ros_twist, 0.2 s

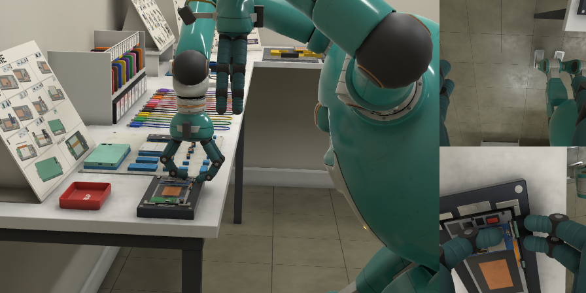R 422 36 785, -3 0 -100, -99 13 3, 20, tips 0 -19 128, 12 19 131, -12 18 131. L 320 382 1038, 0 0 -100, 0 -100 0, 126, tips 0 75 145, 12 -74 147, -12 -74 147. Base. Camera 250 1468 1251, 8 -96 -26, -100 -9 2

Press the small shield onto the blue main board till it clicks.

right_twist: {linear: {x: 0.004, y: 0.000, z: 0.036}, angular: {x: 0.00, y: 0.00, z: 0.00}}
right_gripper: {position: 0.024}
right_thumb: {thumb_x: 0.000, thumb_y: -0.006, thumb_z: 0.005}
right_index: {index_x: 0.000, index_y: 0.000, index_z: 0.000}
right_middle: {middle_x: 0.000, middle_y: 0.000, middle_z: 0.000}
left_twist: {linear: {x: 0.000, y: 0.000, z: 0.000}, angular: {x: 0.00, y: 0.00, z: 0.00}}
left_gripper: {position: 0.126}
left_thumb: {thumb_x: 0.000, thumb_y: 0.000, thumb_z: 0.000}
left_index: {index_x: 0.000, index_y: 0.000, index_z: 0.000}
left_middle: {middle_x: 0.000, middle_y: 0.000, middle_z: 0.000}
cmd_vel: {linear: {x: 0.000, y: 0.000}, angular: {z: 0.00}}
